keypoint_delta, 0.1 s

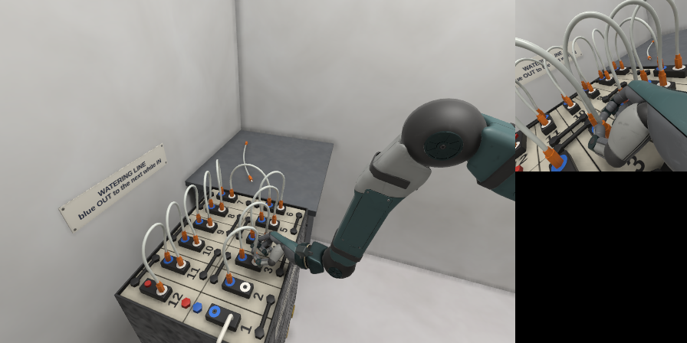R -22 568 447, -89 43 -17, -19 -1 98, 0, tips 18 36 105, 19 53 107, 6 45 62. Base. Camera 1479, 0 54 84, 100 1 0

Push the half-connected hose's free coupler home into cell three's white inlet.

R501516498500501499500502499t503522487i504480485m500500500 B500500500
